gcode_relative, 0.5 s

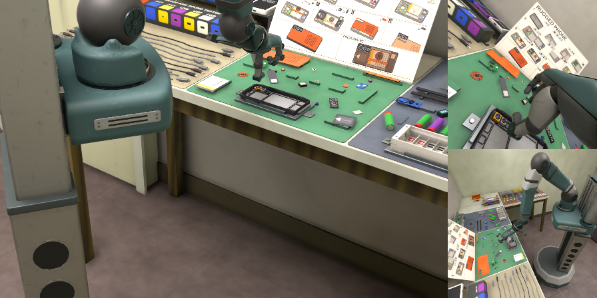R 478 315 56, 19 15 -97, 80 55 24, 29, tips 16 17 108, 16 78 108, 7 43 74. Base. Camera -100 -1131 767, 26 82 -51, 95 -30 0

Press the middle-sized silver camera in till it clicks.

G91 G1 X18.1 Y11.6 Z-6.6 A-0.6 B1.9 C-0.9 S49.2
M100 (thumb) -0.4 -10.6 15.4
M100 (index) -0.3 11.1 14.3
